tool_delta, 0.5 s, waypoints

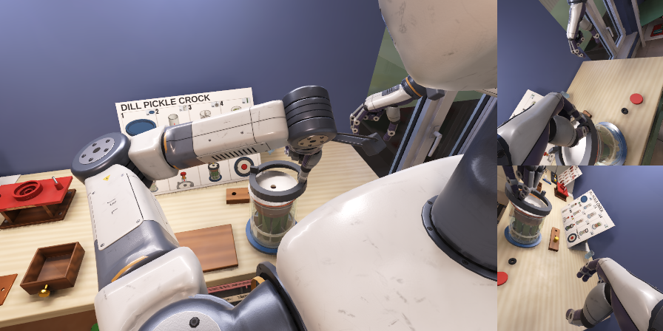R 327 404 627, 0 100 0, -91 0 41, 62, tips 14 8 124, 23 85 126, 6 85 125, -10 40 66, -22 39 60. L 109 389 443, -11 99 3, -34 -1 -94, 0, tips 16 -39 124, 17 -56 125, 7 -45 63, -10 -43 56, -22 -41 51. Base. Camera 621, -1 63 78, 100 2 0

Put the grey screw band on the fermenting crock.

R500501500500500500499t501499500i500500500m500500500r500499500l500500500 L491502509503496500501t502480491i502521491m500500501r500501500l500500500 B500499500
